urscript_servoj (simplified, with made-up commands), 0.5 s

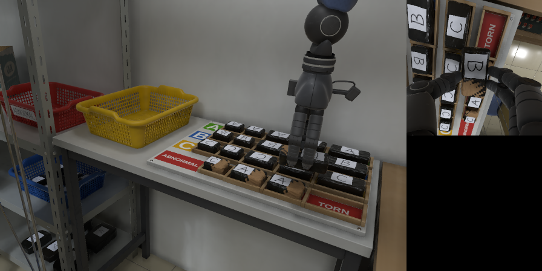R joints 89 79 -122 110 -59 -11 -77, 519 -591 104, 0 0 -100, -96 -26 0, 48, tips 0 -35 176, 15 35 178, -15 35 178. Torso joints 892. Base. Camera -123 -772 398, 76 52 -39, 59 -81 5
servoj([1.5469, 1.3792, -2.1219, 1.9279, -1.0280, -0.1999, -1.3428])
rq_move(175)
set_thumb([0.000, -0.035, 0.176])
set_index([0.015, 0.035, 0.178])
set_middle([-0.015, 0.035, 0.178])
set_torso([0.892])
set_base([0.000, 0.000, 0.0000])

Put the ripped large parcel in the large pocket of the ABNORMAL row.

servoj([1.4931, 1.4481, -2.1023, 1.8094, -0.9789, -0.1539, -1.3700])
rq_move(201)
set_thumb([0.000, -0.027, 0.174])
set_index([0.015, 0.028, 0.177])
set_middle([-0.015, 0.028, 0.177])
